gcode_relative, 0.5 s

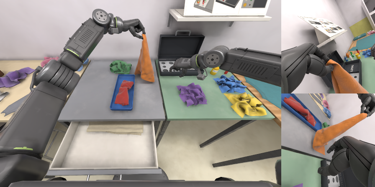R 581 -197 922, 34 0 -94, 47 86 17, 30, tips 13 10 105, 13 68 105, 5 36 62, -8 34 55, -18 33 50. L 690 -12 1074, 11 -64 -76, -46 65 -61, 0, tips 12 -34 103, 15 -44 103, 5 -38 53, -8 -36 47, -18 -35 43. Base. Head 0 49. Camera 133 -1 1266, 66 0 -75, 0 -100 0

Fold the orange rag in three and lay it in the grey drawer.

T1 G91 G1 X0.0 Y0.0 Z0.0 A0.0 B0.0 C0.0 S29.1
T2 G91 G1 X-11.7 Y-3.5 Z18.4 A-0.3 B-2.5 C-5.2 S0.0
